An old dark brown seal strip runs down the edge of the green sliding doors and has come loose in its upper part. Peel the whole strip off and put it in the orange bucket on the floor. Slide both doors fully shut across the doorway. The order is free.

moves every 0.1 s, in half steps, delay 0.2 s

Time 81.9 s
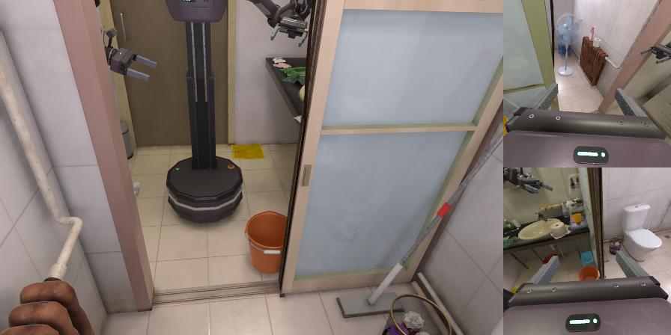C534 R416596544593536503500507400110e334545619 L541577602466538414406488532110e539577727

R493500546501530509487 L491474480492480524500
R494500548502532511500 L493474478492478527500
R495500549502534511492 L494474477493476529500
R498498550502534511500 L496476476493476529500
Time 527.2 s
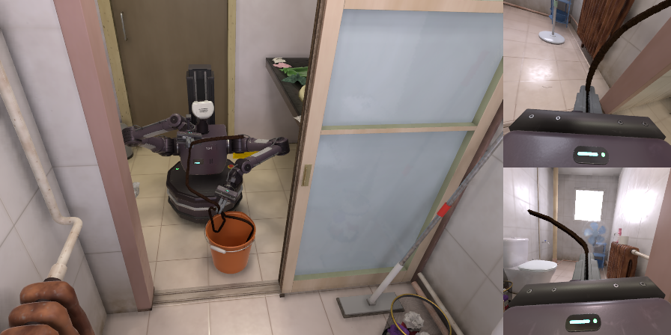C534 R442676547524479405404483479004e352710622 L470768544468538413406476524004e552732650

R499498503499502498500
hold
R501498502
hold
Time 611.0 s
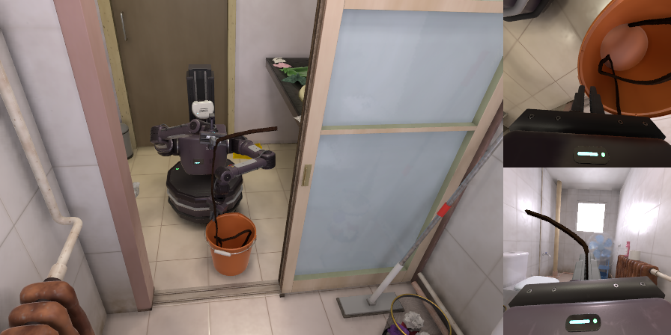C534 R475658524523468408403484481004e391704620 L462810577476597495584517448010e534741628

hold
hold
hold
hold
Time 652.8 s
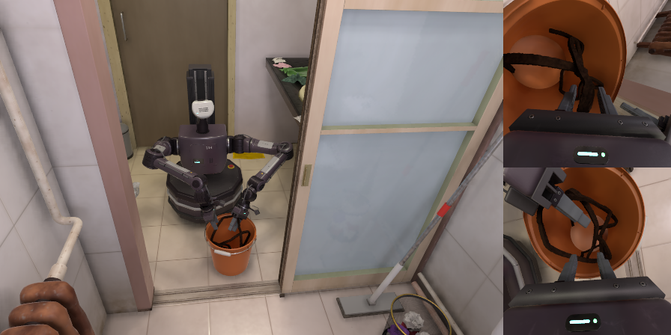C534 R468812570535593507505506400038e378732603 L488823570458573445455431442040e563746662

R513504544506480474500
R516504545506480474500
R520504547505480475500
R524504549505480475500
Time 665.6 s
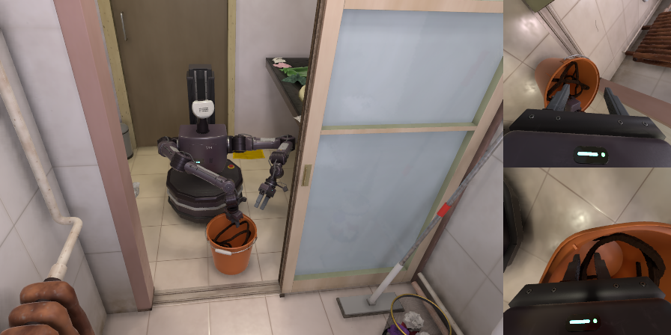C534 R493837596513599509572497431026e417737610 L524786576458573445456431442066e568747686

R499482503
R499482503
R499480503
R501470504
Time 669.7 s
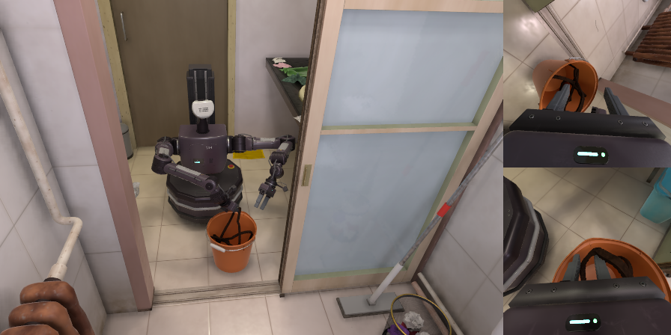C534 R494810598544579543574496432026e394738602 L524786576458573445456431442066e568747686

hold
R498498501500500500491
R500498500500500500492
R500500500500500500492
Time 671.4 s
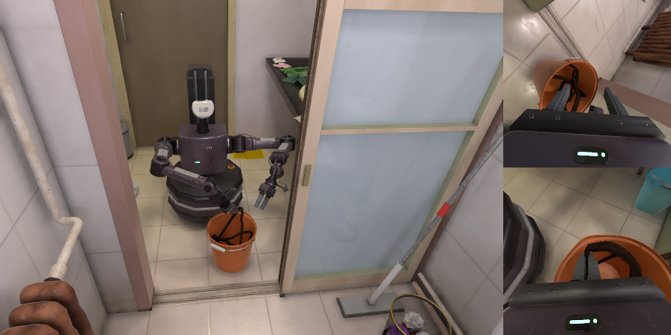C534 R495814597549579538561499421004e391742601 L524786576458573445456431442066e568747686

R503520498504524502500
R502520496504524502500
R501520497504524502500
R502518496504524502500
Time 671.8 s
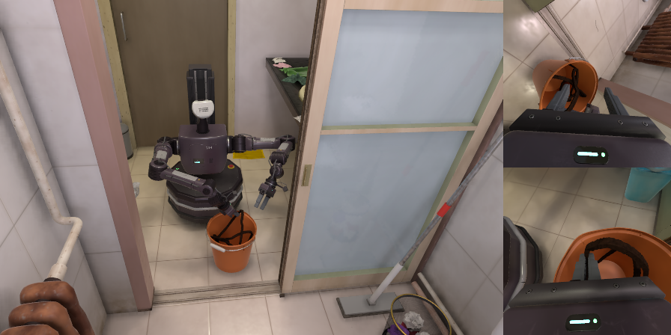C534 R496819597554578531547503412004e388747600 L524786576458573445456431442066e568747686

R502520496504524502500
R502520496504524502500
R502520499504524502500
R502520496504524502500
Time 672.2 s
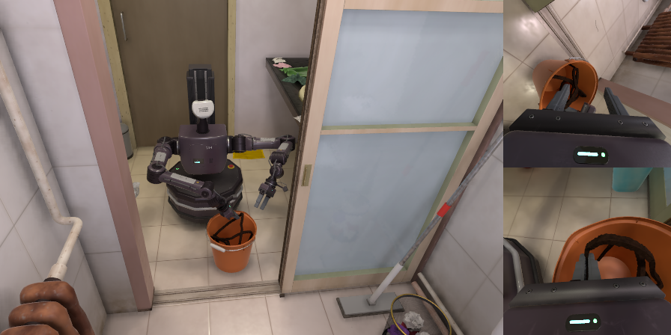C534 R496824596557579524530507405004e385752600 L524786576458573445456431442066e568747686

R502520496504524502500
R502518496504524502500
R501518497504524502500
R501520497504524502500
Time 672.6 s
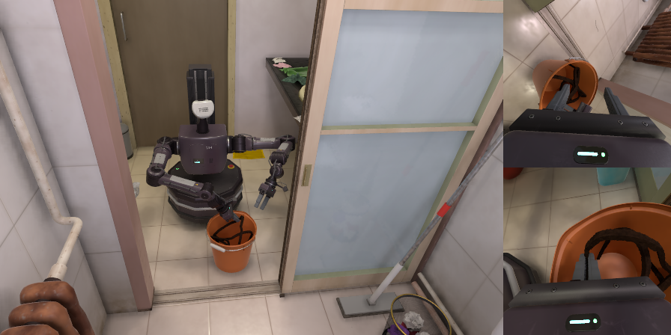C534 R497828595559579516512510401004e384756600 L524786576458573445456431442066e568747686

R502520496504522502500
R502518496503522501500
R501512497503514501500
hold
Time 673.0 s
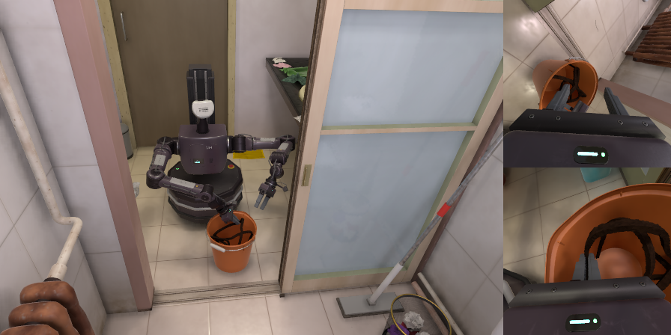C534 R498833594560580508495513401004e384760600 L524786576458573445456431442066e568747686

hold
hold
R499500503497496507500
R501504504495490513500
R501506504493488519500
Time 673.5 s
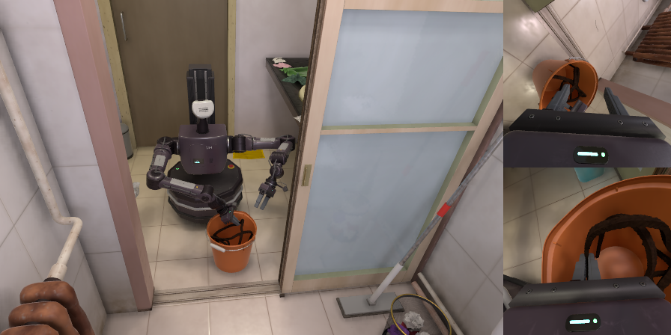C534 R497834594560580507494514401004e385760600 L524786576458573445456431442066e568747686

R499506506493490519500
R499504506492490517500
R499504503494488516500
R499504503495488518500
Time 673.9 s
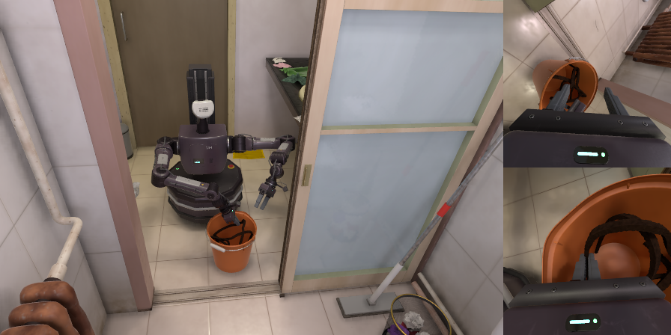C534 R498835595548587508500509400004e394755600 L524786576458573445456431442066e568747686

R501504504493488519500
R501504504492488517500
R498504504494488516500
R498504504494488516500
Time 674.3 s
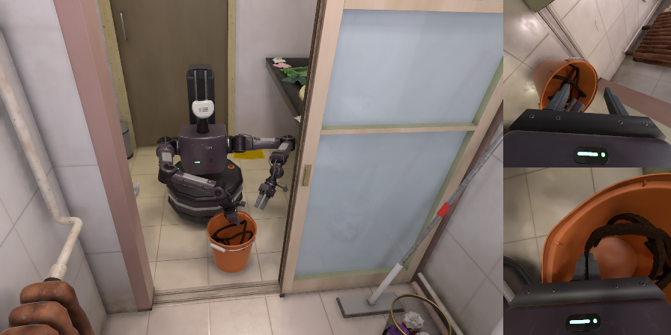C534 R498836596535593508509505401004e404751603 L524786576458573445456431442066e568747686

R501504504492488517500
R499504503493488519500
R499504503494488516500
R499500503497492509500
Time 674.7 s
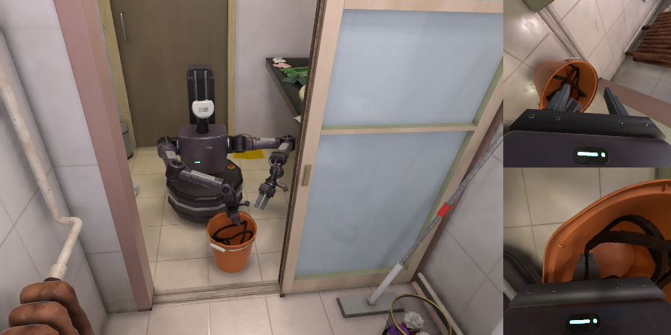C534 R498838597521597506517502401004e414748607 L524786576458573445456431442066e568747686

hold
hold
hold
R494500499499506498500
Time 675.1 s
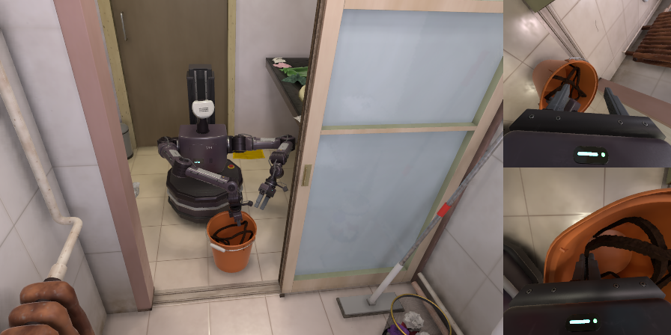C534 R498838597515599505521502402004e418747609 L524786576458573445456431442066e568747686

R492498498499512496500
R490498500501512494500
R490498500502512496500
R492498498502514496500
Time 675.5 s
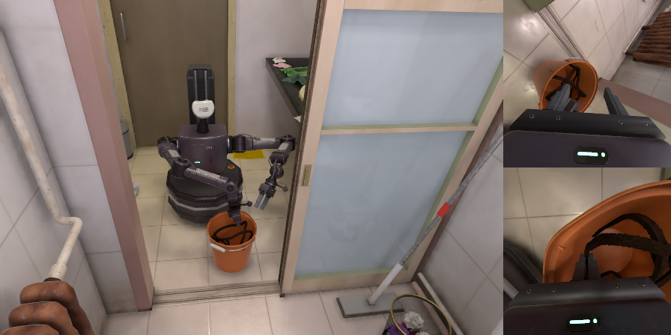C534 R497838597517598504515501401004e414747607 L524786576458573445456431442066e568747686

R493498500502514496500
R496498501501508497500
R497500499499502498514
hold
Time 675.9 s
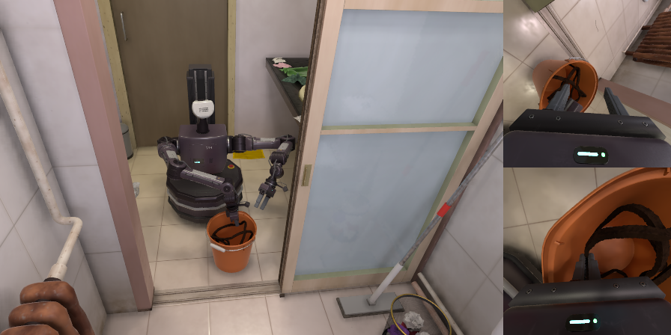C534 R495838596521598504506503400004e410748605 L524786576458573445456431442066e568747686

hold
R498498501
hold
hold
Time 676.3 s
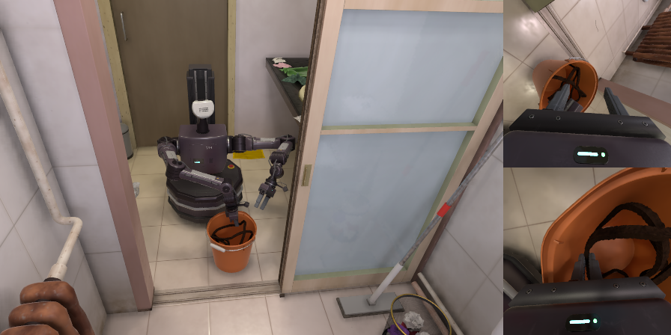C534 R495838596521598504506502400018e410749605 L524786576458573445456431442066e568747686

R499498498500500500516
R498498494
R500498490500500500520
R500498486
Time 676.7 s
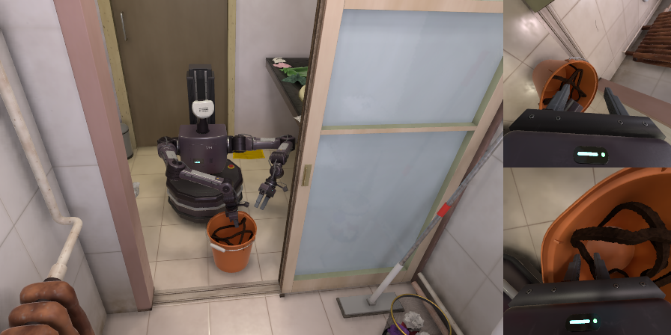C534 R495838596521598504506502400034e410748605 L524786576458573445456431442066e568747686

R500496486
R500496490
hold
hold
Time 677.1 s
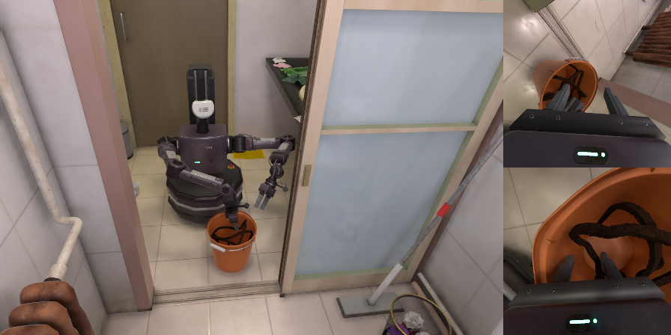C534 R495838593521598504506503400051e411748606 L524786576458573445456431442066e568747686

hold
R499490498
R499482496
R500478493
R500480493
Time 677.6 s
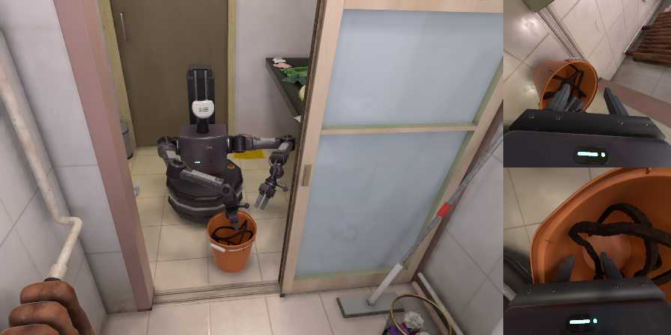C534 R495836593521598504506503400051e411747606 L524786576458573445456431442066e568747686

R500480493
R499482496
R499488498
hold
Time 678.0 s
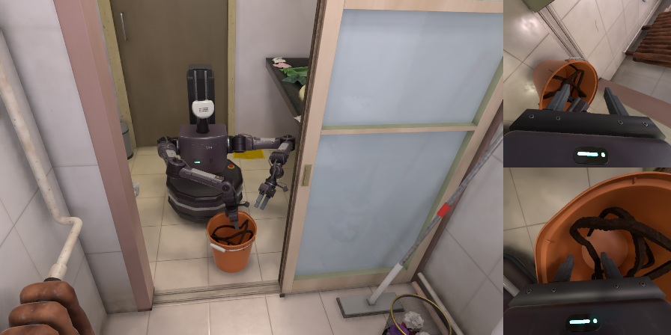C534 R495832591521598504506502400051e411745606 L524786576458573445456431442066e568747686

hold
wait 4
R499494503509502499504
R499492506517504496507
R499490506519504497500
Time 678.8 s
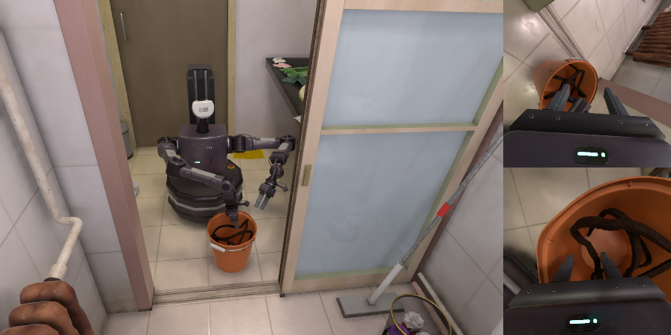C534 R495832591521598505506503400051e411745606 L524786576458573445456431442066e568747686

R500490507521504495511
R500490507521502495500
R499490506519502497503
R499490506519504497500
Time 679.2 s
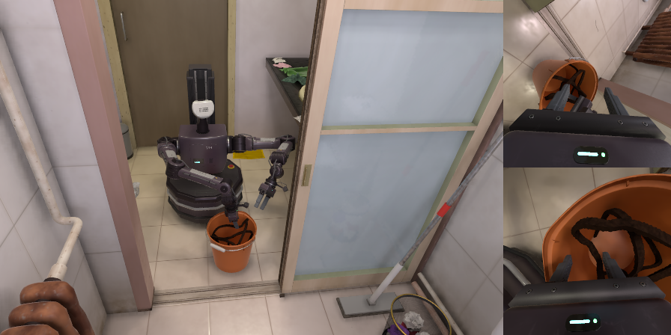C534 R495830592524595519503519402062e410747605 L524786576458573445456431442066e568747686

R499490506521504495503
R501488504521504495500
R502488506519502497504
R499490506519502497500
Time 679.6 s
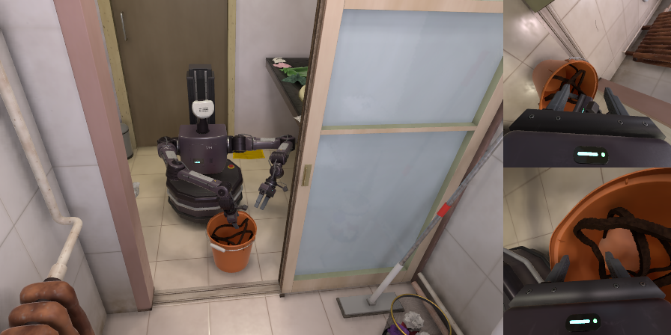C534 R495828593528590533502534406069e411749605 L524786576458573445456431442066e568747686

R498488504519504497503
R498488504519504497500
R499490506519504497503
R498494511513502498500
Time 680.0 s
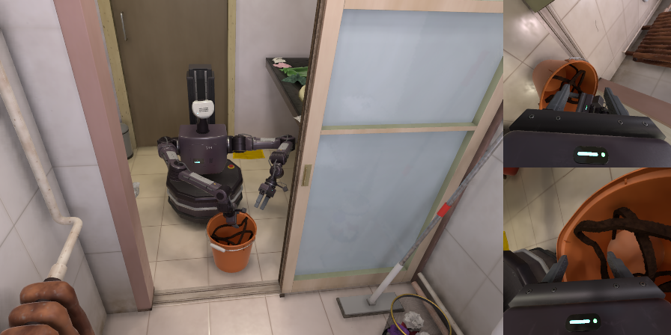C534 R496825594531584545501547412075e413751606 L524786576458573445456431442066e568747686

R495496518504502499500
R496498522
R497498521500502500505
R498498523502502499500
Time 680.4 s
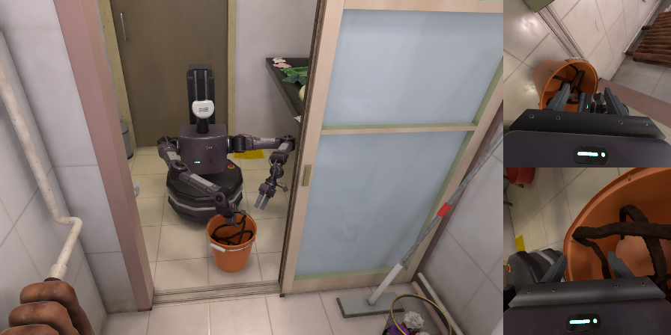C534 R495824597533579551500554416078e411752605 L524786576458573445456431442066e568747686

R496498522502502499500
R495498521500504500500
R497498521
R497504521498502501500
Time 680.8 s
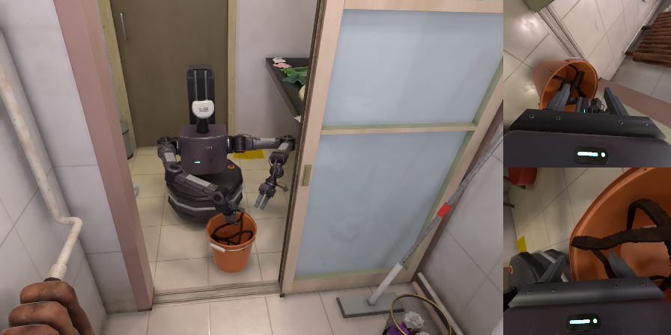C534 R495824601534579551498555417083e406754603 L524786576458573445456431442066e568747686

R496510519495502503503
R498512518495502503500
R497514517495502503500
R497516517493502504500
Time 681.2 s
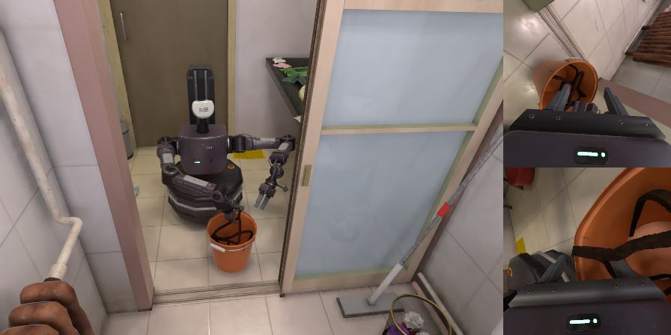C534 R494826606534581549496553415083e403756603 L524786576458573445456431442066e568747686

R497514517493502504500
R498506511
hold
hold
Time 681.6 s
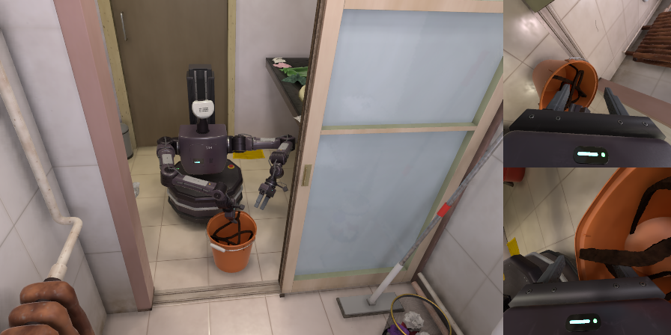C534 R494829609532583545493549413086e402758602 L524786576458573445456431442066e568747686

hold
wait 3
R494494494
R488490486
R488486482
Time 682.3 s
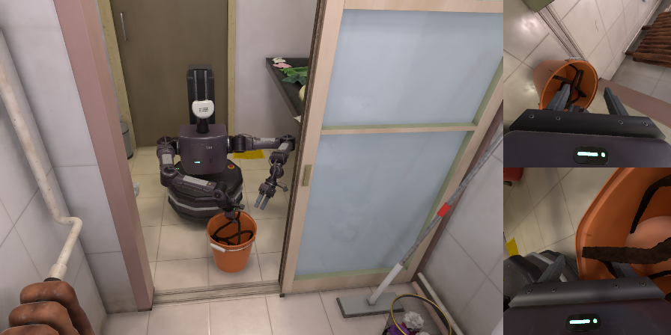C534 R494829609532583545493549413086e402757602 L524786576458573445456431442066e568747686

R488486482
R486486483
R486488483
R487488485
